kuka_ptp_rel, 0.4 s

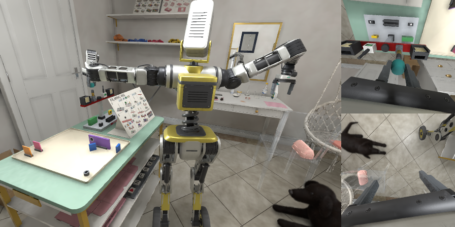R joints 29 129 -54 84 -54 78 143, 192 -649 339, 0 0 -100, 0 100 0, 110. L joints 96 91 -79 71 -104 97 -141, 333 676 318, 9 18 -98, -88 48 0, 34. Torso joints 445. Base. Camera -798 164 560, 93 -6 -37, -5 -100 4

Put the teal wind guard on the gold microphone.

L: PTP_REL {A1 -0.87, A2 0.24, A3 -0.68, A4 0.12, A5 0.60, A6 -1.43, A7 0.23}
L: GRIP(24.5)
